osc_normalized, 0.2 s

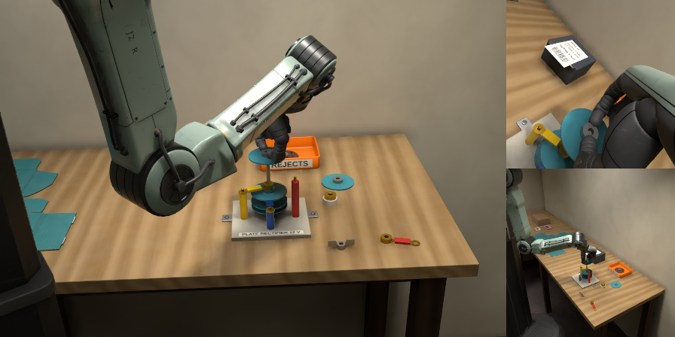R 441 214 995, -3 3 -100, 17 99 3, 7, tips 23 37 129, 24 72 131, 8 54 76, -13 52 67. Base. Camera -135 -673 1528, 46 76 -47, 84 -54 -5

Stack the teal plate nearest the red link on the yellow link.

[0.000, 0.001, -0.110, 0.000, 0.000, 0.000, 1.00, 0.000, 0.000, 0.000, 0.000, 0.000, 0.000, 0.000, 0.000, 0.000, 0.000, 0.000, 0.000, 0.000, 0.000, 0.000]
